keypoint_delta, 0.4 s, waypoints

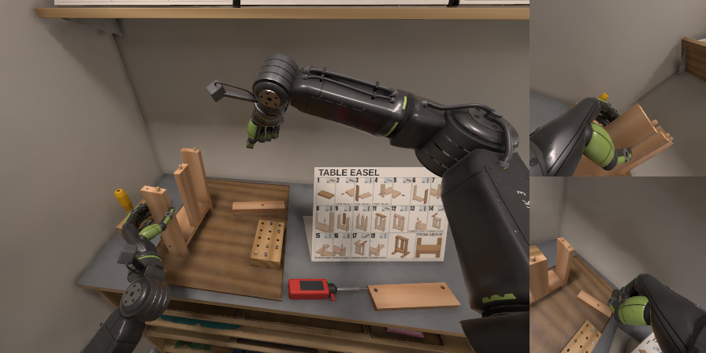R -20 287 474, -9 100 -1, -7 1 100, 0, tips 35 65 102, 21 42 64, 5 41 64, -9 37 59, -22 38 54. L -278 410 389, 23 0 97, 97 1 -23, 53, tips 15 -12 124, 21 -80 125, 5 -81 125, -12 -81 122, -27 -76 109. Base. Head -13 38. Camera 636, 0 61 79, 100 0 0

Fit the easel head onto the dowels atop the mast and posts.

R499500500t500500500m500500500r500500500l500500501 L476501495469500511496501496t504447479i500531492m500517496r500507499l500500500 B483507461
